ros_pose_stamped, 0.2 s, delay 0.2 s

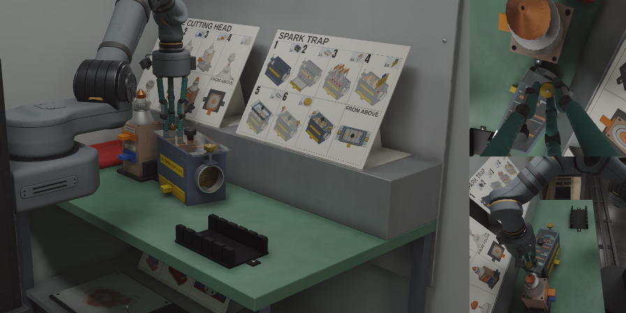R 586 256 154, 0 -1 -100, 55 84 -1, 27. Camera -563 -1228 625, 65 70 -29, 73 -68 1
pose: {position: {x: 0.5861, y: 0.2564, z: 0.1543}, orientation: {x: -0.285, y: -0.959, z: 0.004, w: 0.001}}
gripper: {position: 0.0271}

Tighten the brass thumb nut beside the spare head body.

pose: {position: {x: 0.5854, y: 0.2571, z: 0.1543}, orientation: {x: -0.493, y: -0.870, z: 0.004, w: 0.001}}
gripper: {position: 0.0002}
